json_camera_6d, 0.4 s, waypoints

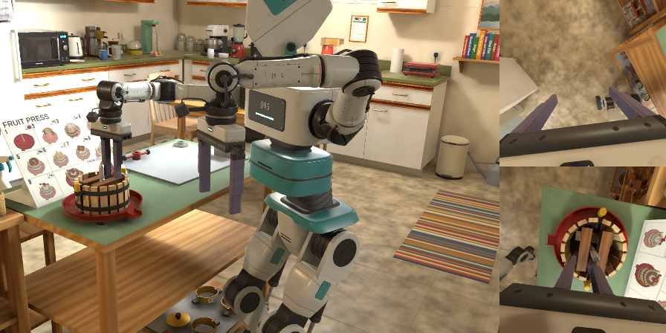R -434 20 1536, -5 95 30, -86 -19 47, 32. L -67 65 1054, -4 95 30, -52 -28 81, 128. Base. Camera 630, 4 -95 -30
{"right": {"position": [-0.434, 0.020, 1.536], "rotation": [-0.503, 0.234, -0.832, -0.863, -0.189, 0.468], "gripper": 0.032}, "left": {"position": [-0.067, 0.065, 1.054], "rotation": [-0.853, 0.125, -0.507, -0.521, -0.281, 0.806], "gripper": 0.128}, "base": [0.000, 0.000, 0.000]}

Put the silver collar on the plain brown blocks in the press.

{"right": {"position": [-0.430, -0.031, 1.532], "rotation": [-0.502, 0.235, -0.832, -0.863, -0.188, 0.468], "gripper": 0.032}, "left": {"position": [-0.067, 0.065, 1.054], "rotation": [-0.853, 0.125, -0.507, -0.521, -0.281, 0.806], "gripper": 0.128}, "base": [0.000, 0.000, 0.000]}
